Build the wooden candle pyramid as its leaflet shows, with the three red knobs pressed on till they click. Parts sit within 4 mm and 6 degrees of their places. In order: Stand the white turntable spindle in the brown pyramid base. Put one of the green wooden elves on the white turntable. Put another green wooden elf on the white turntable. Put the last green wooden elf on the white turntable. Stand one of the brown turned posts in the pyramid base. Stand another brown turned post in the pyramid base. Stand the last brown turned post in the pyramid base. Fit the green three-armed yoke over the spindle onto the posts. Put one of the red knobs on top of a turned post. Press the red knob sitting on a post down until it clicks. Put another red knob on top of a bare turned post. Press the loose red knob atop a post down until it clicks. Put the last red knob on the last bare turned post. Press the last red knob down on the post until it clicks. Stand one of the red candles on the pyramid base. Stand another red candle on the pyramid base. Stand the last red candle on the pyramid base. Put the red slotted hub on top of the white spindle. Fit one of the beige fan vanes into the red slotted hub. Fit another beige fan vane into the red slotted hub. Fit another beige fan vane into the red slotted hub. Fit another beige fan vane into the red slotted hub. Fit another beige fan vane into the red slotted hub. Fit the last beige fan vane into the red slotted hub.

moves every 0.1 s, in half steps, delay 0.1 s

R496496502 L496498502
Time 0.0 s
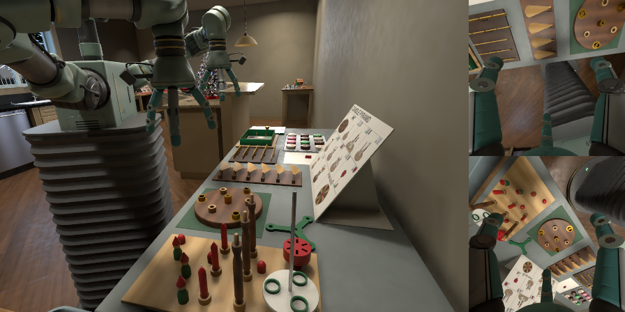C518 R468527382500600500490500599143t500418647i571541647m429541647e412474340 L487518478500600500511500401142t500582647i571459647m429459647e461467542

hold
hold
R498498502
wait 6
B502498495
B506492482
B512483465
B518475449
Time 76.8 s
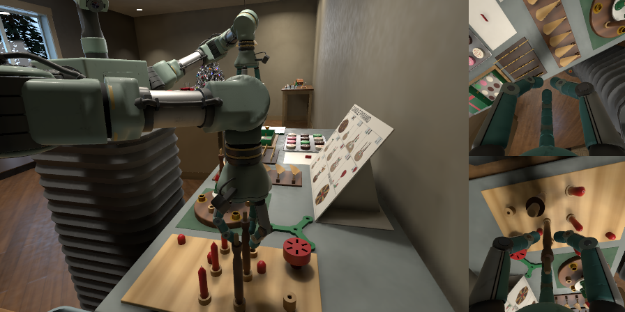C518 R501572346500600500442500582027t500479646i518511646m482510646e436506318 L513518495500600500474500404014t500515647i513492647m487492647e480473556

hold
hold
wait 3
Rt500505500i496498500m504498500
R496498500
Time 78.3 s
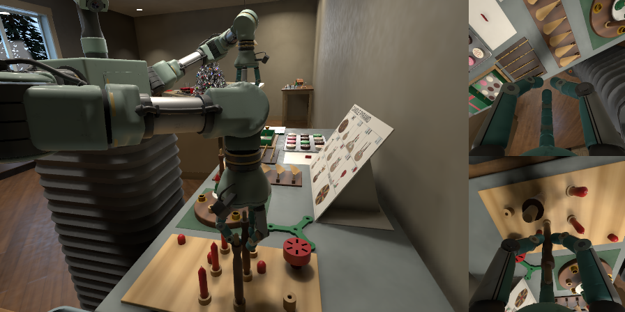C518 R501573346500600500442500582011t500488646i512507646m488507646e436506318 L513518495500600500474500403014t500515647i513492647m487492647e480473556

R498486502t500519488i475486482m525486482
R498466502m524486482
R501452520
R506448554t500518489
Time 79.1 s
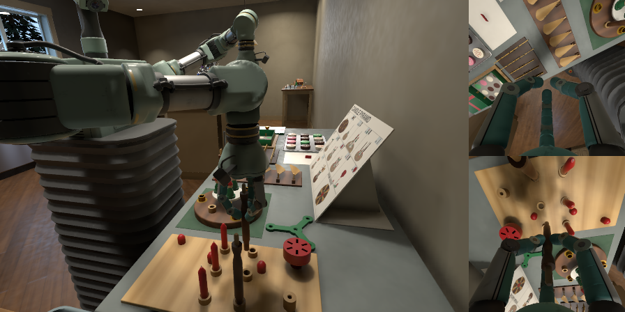C518 R501564362500600500442500582010t500489645i511507646m489507646e442502322 L513518495500600500474500403014t500515647i513492647m487492647e480473556

R439484638
R431484635500500500500
R429486629
R431486623
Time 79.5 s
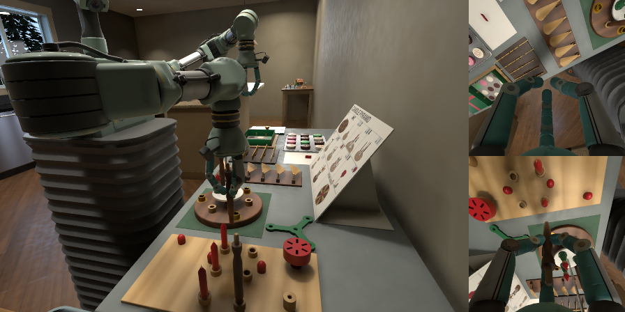C518 R491562383501600499442501582010t500489645i511507646m489507646e449502328 L513517495500600500474500404014t500515647i513492647m487492647e480473556

R438488608
R447492592
R459498570
R468502551
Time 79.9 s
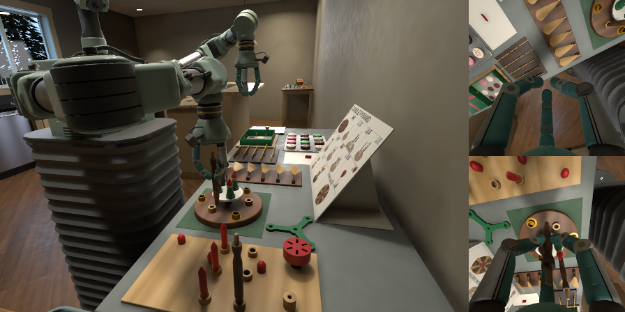C518 R483560399500600499442501582010t500489645i511507646m489507646e456503335 L513518495500600500474500403014t500515647i513492647m487492647e480473556

R477508535
R487510519
R492512508
R496512502
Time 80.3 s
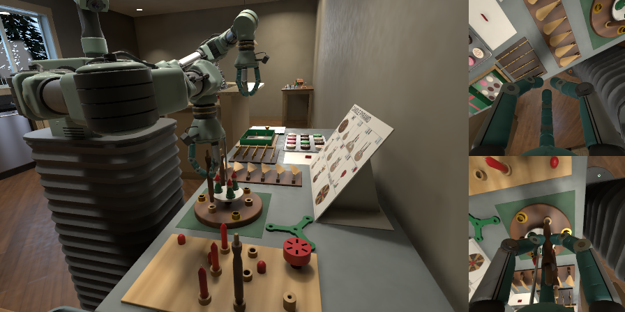C518 R480562404500600500442500582010t500489645i511507646m489507646e458505337 L513518495500600500474500404014t500515647i513492647m487492647e480473556

hold
R498504498
hold
R498500498
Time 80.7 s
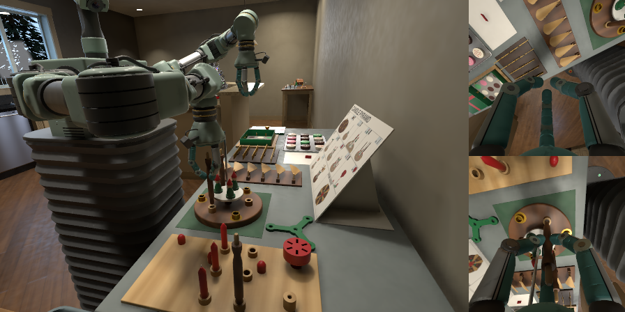C518 R480563404500600500442500582010t500489645i511507646m489507646e458506337 L513518495500600500474500404014t500515647i513492647m487492647e480473556

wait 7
R496498498
hold
hold
hold
R498498498
R498500496502500500500
R498504494504500502500
R498508494
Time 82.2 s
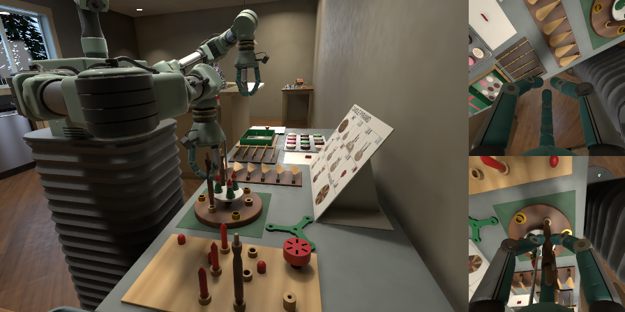C518 R480564403500600500442500582010t500489645i511507646m489507646e457506337 L513518495500600500474500403014t500515647i513492647m487492647e480473556

R496510496
R496510498
R496512500
R498512500
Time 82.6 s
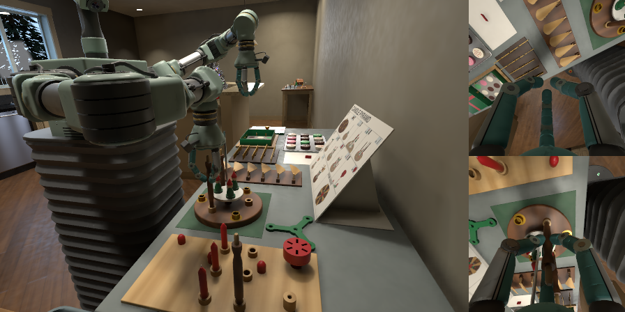C518 R480566403499600501442498582010t500489645i511507646m489507646e457508336 L513518495500600500474500403014t500515647i513492647m487492647e480473556

R498512500
R498512498
R498510498
R498510498
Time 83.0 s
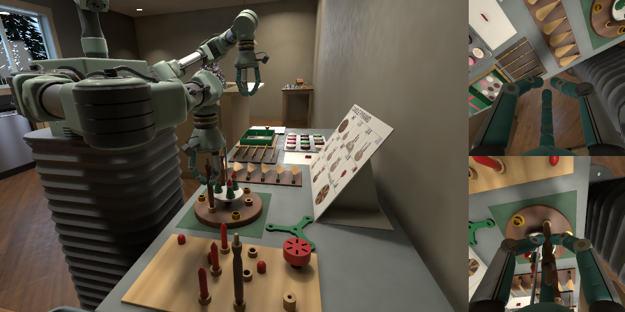C518 R480568403499600502442498582010t500489645i511507646m489507646e457509336 L513518495500600500474500404014t500515647i513492647m487492647e480473556

R498510498
hold
Rt500518490i475486482m524485482
hold
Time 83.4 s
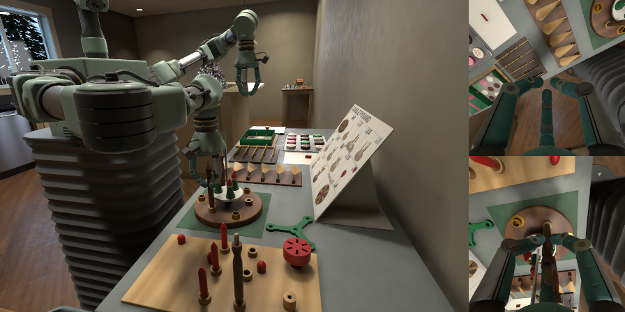C518 R480570403499600502442498582010t500489645i511507646m489507646e457510336 L513518495500600500474500404014t500515647i513492647m487492647e480473556

hold
Rt500509495i487492492m513492492
Rt500500499i499500500m501500500
R496496500t500499500i501501500m499501500
Rt500498500i502502500m498502500
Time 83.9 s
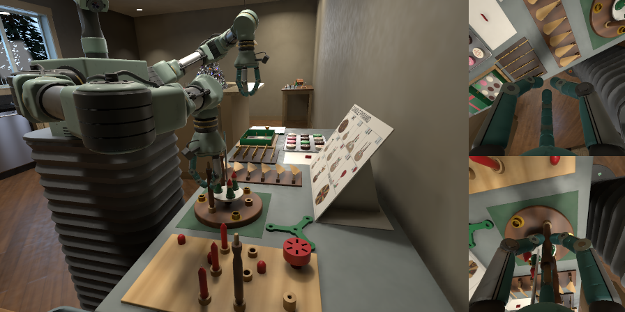C518 R480569403499600502442498582013t500486646i513507646m488507646e457510336 L513518495500600500474500403014t500515647i513492647m487492647e480473556

R498494500t500497500i503502500m497502500
R498490500t500494500i505503500m495503500
R498474500t500494500
R498452498
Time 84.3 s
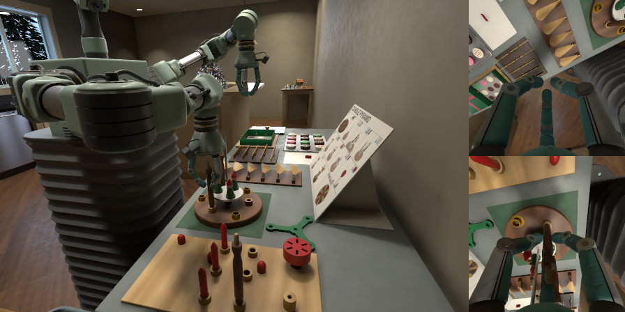C518 R480568403499600501442498582023t500481646i517510646m483510646e457510336 L513518495500600500474500403014t500515647i513492647m487492647e480473556

R498418498
R498394494
R497394466500498500500
R497410432500496500500
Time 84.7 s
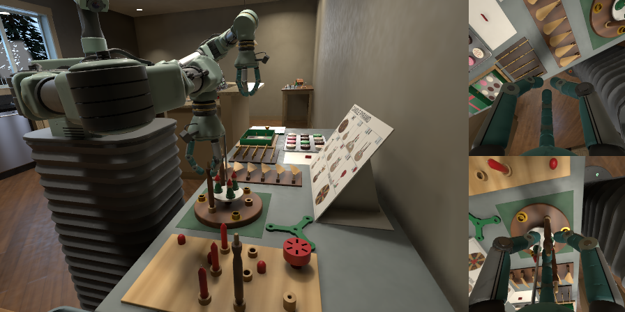C518 R480555402499600501442499582026t500479646i518511646m482511646e456501335 L513518495500600500474500404014t500515647i513492647m487492647e480473556

R500442392500494500500
R501466364500492500500
R504486350500490500500
R508492346498488500500
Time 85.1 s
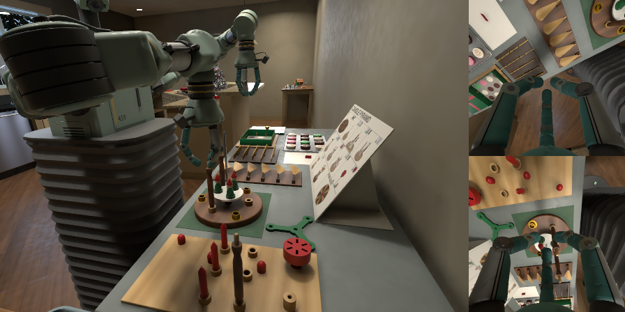C518 R481548384499600502439498579026t500479646i518511646m482511646e443495324 L513518495500600500474500404014t500515647i513492647m487492647e480473556

R516496347498488500500
R524496349498488498500
R534496353498488498500
R542496354498488498500
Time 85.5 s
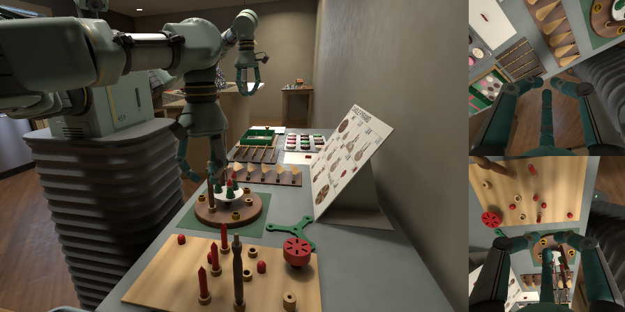C518 R485547360499600501434499575026t500479646i518511646m482511646e430493316 L513517495500600500474500403014t500515647i513492647m487492647e480473556

R551496358498490498500
R553498364498490498500
R547502380498492500500
R540506402
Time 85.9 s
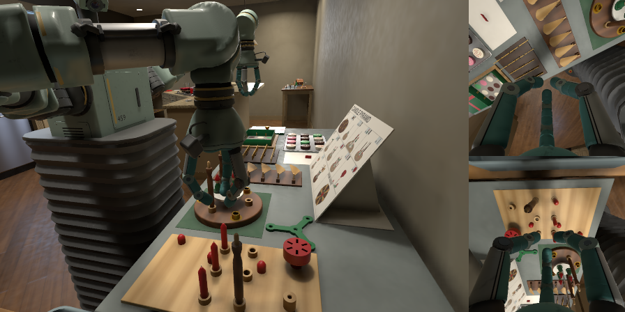C518 R493547339500600501430499572026t500479646i518511646m482511646e427492314 L513517495500600500474500403014t500515647i513492647m487492647e480473556

R526512437
R513516465498498498500
R504514488
hold
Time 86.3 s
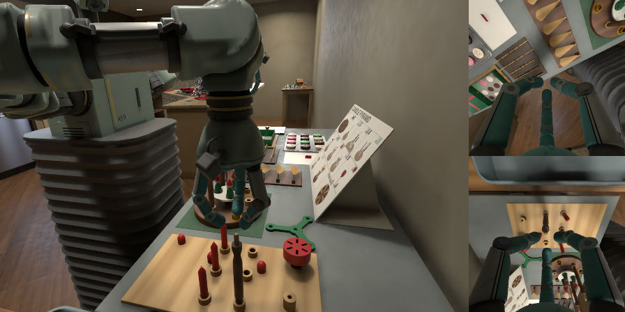C518 R496550330500600500429499571026t500479646i518511646m482511646e427493314 L513518495500600500474500404014t500515647i513492647m487492647e480473556

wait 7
R498496502
hold
hold
R498514502
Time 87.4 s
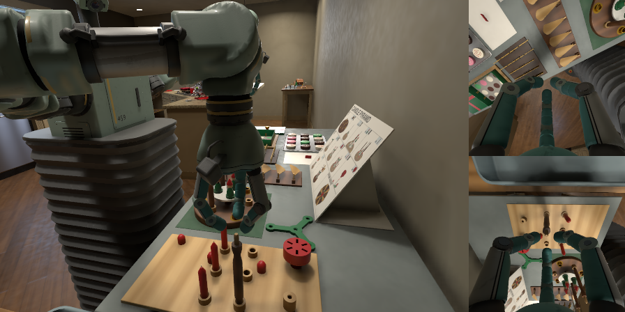C518 R497550330500600500429500571026t500479646i518511646m482511646e428494314 L513517495500600500474500403014t500515647i513492647m487492647e480473556

R500534502
R498560502
R500576500
R498586500
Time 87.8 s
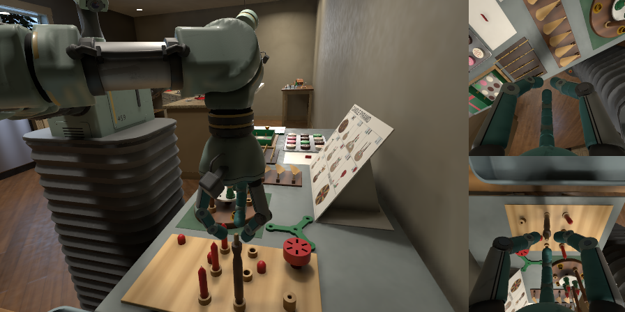C518 R497558331500600500429500571026t500479646i518511646m482511646e428498314 L513517495500600500474500404014t500515647i513492647m487492647e480473556

R498586500
R496574502
R496556502
R498534502
